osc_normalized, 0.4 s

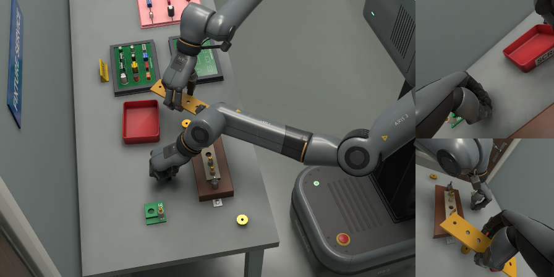R 608 -130 106, -1 -1 -100, 77 63 -2, 39, tips 17 19 123, 26 74 124, 6 74 124, -14 43 57. L 697 32 27, -1 0 -100, -99 16 1, 4, tips 17 -36 123, 24 -55 125, 6 -58 125, -14 -43 57. Camera 786 832 1265, -14 -57 -81, -96 28 -3

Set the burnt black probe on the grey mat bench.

[0.000, 0.000, 0.000, 0.000, 0.000, 0.000, 0.51, 0.000, 0.000, 0.000, 0.000, 0.000, 0.000, 0.000, 0.000, 0.000, 0.000, 0.000, 0.000, -0.001, 0.003, 0.022, 0.000, 0.000, -0.014, 0.77, -0.004, 0.058, 0.012, 0.004, -0.048, 0.008, 0.000, -0.049, 0.011, 0.000, 0.000, 0.000]
